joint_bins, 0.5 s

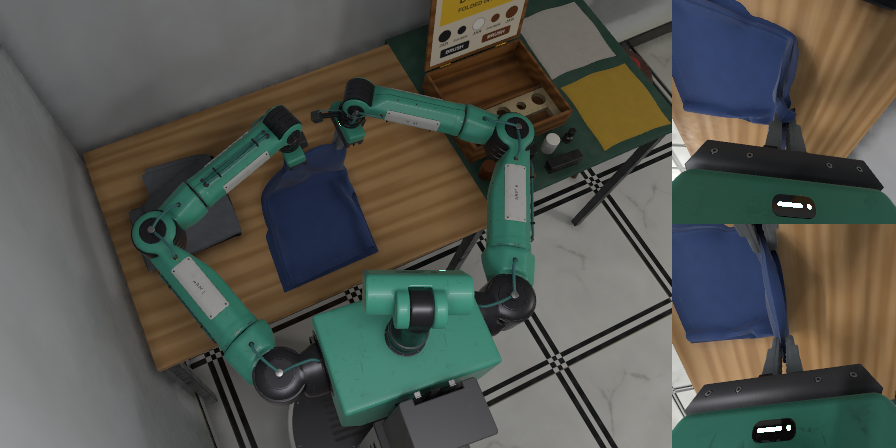R joints 94 28 -86 90 -85 85 -35, 642 -68 182, 7 19 -98, 99 11 9, 7. L joints 94 27 -85 93 91 -88 -18, 626 60 183, 10 -13 -99, 99 10 9, 7. Torso joints 538. Base. Camera -156 246 1559, 38 -15 -91, -32 -95 3

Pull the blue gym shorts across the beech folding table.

128 128 128 128 128 128 128 17 128 128 128 128 128 128 128 12 128 114 126 128
